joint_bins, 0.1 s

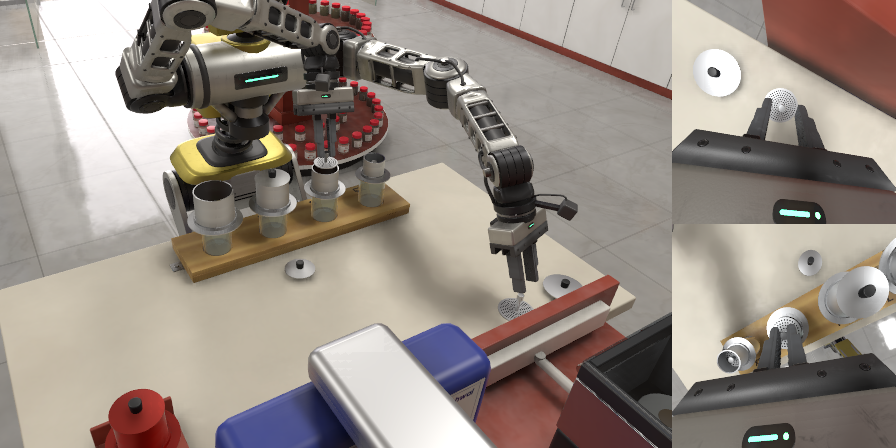R joints 137 -3 -101 114 -68 75 -56, 290 55 178, 36 -10 -93, -26 -96 0, 10. L joints 96 19 -108 42 -89 66 -140, 687 231 75, 36 10 -93, 26 -97 0, 33. Torso joints 320. Base. Camera 1175 -475 737, -69 44 -58, 51 86 4

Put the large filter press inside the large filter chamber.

128 128 127 129 127 127 128 1 127 128 128 129 128 127 129 77 128 128 128 128
